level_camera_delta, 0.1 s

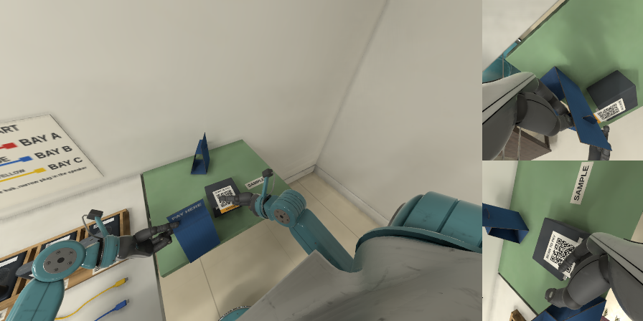R -51 458 307, -97 16 16, 22 83 52, 20, tips 15 22 124, 15 71 125, 7 44 74. L -192 461 211, 83 0 55, -6 -99 10, 0, tips 16 -41 124, 17 -51 125, 6 -45 62. Base. Camera 593, 0 68 73, 100 0 0

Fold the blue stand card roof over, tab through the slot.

R519514493487511509500t500500500i500500500m500500500 L500500500500500500501t507472486i505525487m500500500 B500500500
